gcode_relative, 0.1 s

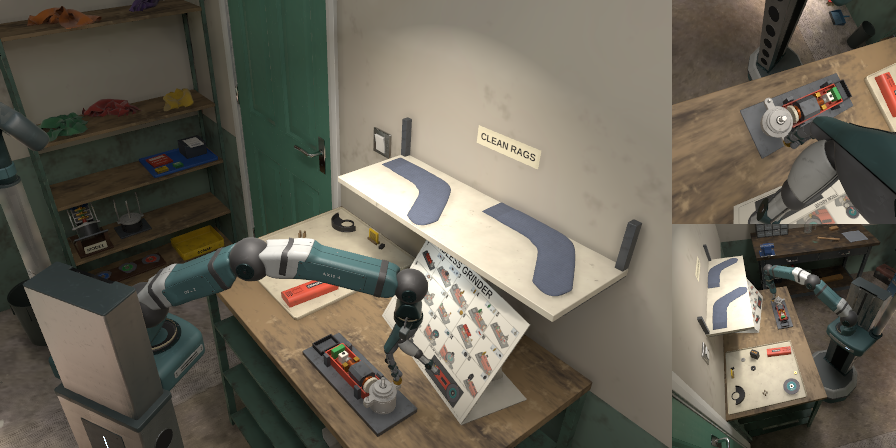R 213 -657 128, -7 -59 -80, 10 80 -60, 96, tips 15 -12 123, 21 106 124, 4 107 125. Base. Camera -700 -923 1139, 75 38 -54, 44 -90 -2

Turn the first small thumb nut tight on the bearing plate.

G91 G1 X0.8 Y0.2 Z-2.7
